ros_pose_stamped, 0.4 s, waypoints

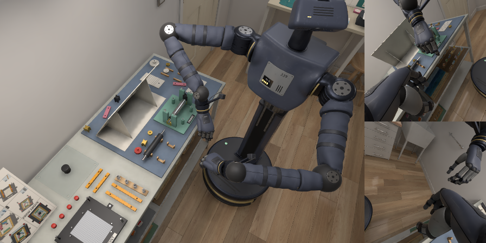R 380 -119 141, 0 0 -100, 50 87 0, 20, tips 15 22 124, 15 71 125, 7 43 74, -10 40 66, -21 39 59. L 512 28 185, -3 -2 -100, 21 98 -3, 34, tips 15 -23 125, 21 -72 126, 4 -71 125, -12 -72 122, -27 -74 110. Base. Camera 965 226 1194, -43 -38 -82, -69 72 4
right_pose: {position: {x: 0.3799, y: -0.1194, z: 0.1405}, orientation: {x: 0.258, y: 0.966, z: -0.002, w: 0.001}}
right_gripper: {position: 0.0201}
right_thumb: {thumb_x: 0.0148, thumb_y: 0.0222, thumb_z: 0.1244}
right_index: {index_x: 0.0149, index_y: 0.0713, index_z: 0.1255}
right_middle: {middle_x: 0.0066, middle_y: 0.0433, middle_z: 0.0739}
right_ring: {ring_x: -0.0097, ring_y: 0.0404, ring_z: 0.0657}
right_little: {little_x: -0.0214, little_y: 0.0387, little_z: 0.0595}
left_pose: {position: {x: 0.5117, y: 0.0282, z: 0.1852}, orientation: {x: -0.108, y: -0.994, z: 0.011, w: 0.012}}
left_gripper: {position: 0.0340}
left_thumb: {thumb_x: 0.0146, thumb_y: -0.0225, thumb_z: 0.1246}
left_index: {index_x: 0.0213, index_y: -0.0719, index_z: 0.1259}
left_middle: {middle_x: 0.0037, middle_y: -0.0711, middle_z: 0.1252}
left_ring: {ring_x: -0.0122, ring_y: -0.0724, ring_z: 0.1217}
left_little: {little_x: -0.0275, little_y: -0.0740, little_z: 0.1096}
base: {forward: 0.0000, left: 0.0000, turn_left: 0.000}

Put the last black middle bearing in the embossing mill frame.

right_pose: {position: {x: 0.3801, y: -0.1200, z: 0.1404}, orientation: {x: 0.258, y: 0.966, z: -0.002, w: 0.001}}
right_gripper: {position: 0.0904}
right_thumb: {thumb_x: 0.0147, thumb_y: -0.0111, thumb_z: 0.1239}
right_index: {index_x: 0.0177, index_y: 0.1033, index_z: 0.1252}
right_middle: {middle_x: 0.0034, middle_y: 0.0969, middle_z: 0.1256}
right_ring: {ring_x: -0.0134, ring_y: 0.0861, ring_z: 0.1215}
right_little: {little_x: -0.0252, little_y: 0.0694, little_z: 0.1053}
left_pose: {position: {x: 0.5118, y: 0.0277, z: 0.1852}, orientation: {x: -0.108, y: -0.994, z: 0.011, w: 0.012}}
left_thumb: {thumb_x: 0.0146, thumb_y: -0.0226, thumb_z: 0.1246}
left_index: {index_x: 0.0213, index_y: -0.0723, index_z: 0.1259}
left_middle: {middle_x: 0.0037, middle_y: -0.0709, middle_z: 0.1251}
left_ring: {ring_x: -0.0122, ring_y: -0.0726, ring_z: 0.1218}
left_little: {little_x: -0.0275, little_y: -0.0738, little_z: 0.1096}
